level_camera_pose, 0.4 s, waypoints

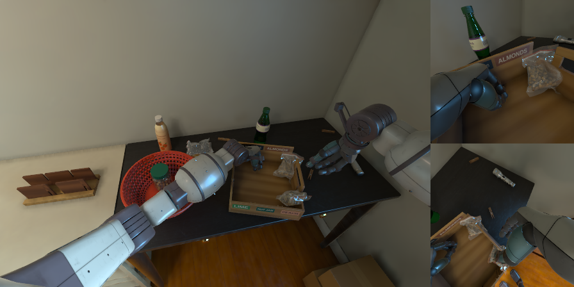R 375 562 467, -57 82 6, 81 56 18, 44, tips 22 27 153, 29 88 155, 6 96 155. L 209 754 612, 35 93 -9, -31 2 -95, 0, tips 22 -62 150, 32 -70 155, 7 -50 146. Base. Head 12 44. Camera 1528, 0 69 72, 100 0 0
R594640367443582506581556518044t500500500i500500500m500500500 L552688403535593491469502405000t500500500i500500500m500500500 B500500500 E500500

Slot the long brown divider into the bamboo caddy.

R596646367450582528585553498031m500492500 L552691403536593488469499405000t504475487i497526488m500497503 E499500
